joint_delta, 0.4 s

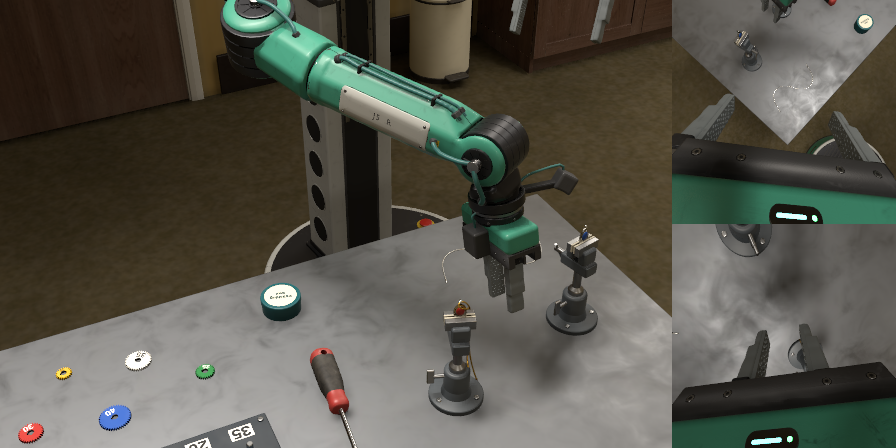R joints 70 31 -78 55 72 -71 122, 788 -300 904, 18 3 -98, 97 -14 18, 35. L joints 91 26 -89 109 -106 59 -159, 580 -56 1135, 32 -49 -81, -90 -43 -9, 110. Torso joints 733. Camera 1438 -908 1668, -71 39 -59, 51 86 -5

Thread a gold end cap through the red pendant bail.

R531517516541503450516528
